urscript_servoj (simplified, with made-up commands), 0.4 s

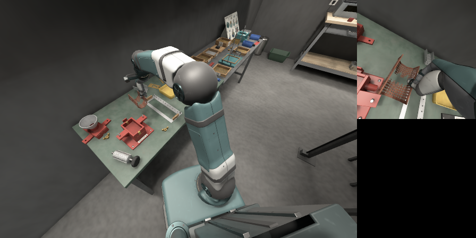R joints -20 24 85 50 5, 590 214 167, -28 -5 -96, 92 27 -28, 0, tips 33 50 118, 21 45 120, 4 46 118. Torso joints 504. Base. Camera 12 154 648, 59 -15 -79, -25 -97 0
servoj([-0.3530, 0.4226, 1.4884, 0.8720, 0.0804])
rq_move(255)
set_thumb([0.033, 0.050, 0.118])
set_index([0.021, 0.045, 0.120])
set_middle([0.004, 0.046, 0.118])
set_torso([0.504])
set_base([0.000, 0.000, 0.0000])

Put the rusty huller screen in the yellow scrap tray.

servoj([-0.2133, 0.5933, 1.2843, 0.8978, 0.0815])
set_thumb([0.001, 0.058, 0.113])
set_index([0.020, 0.041, 0.118])
set_middle([0.005, 0.047, 0.118])
set_base([0.000, 0.000, -0.0006])
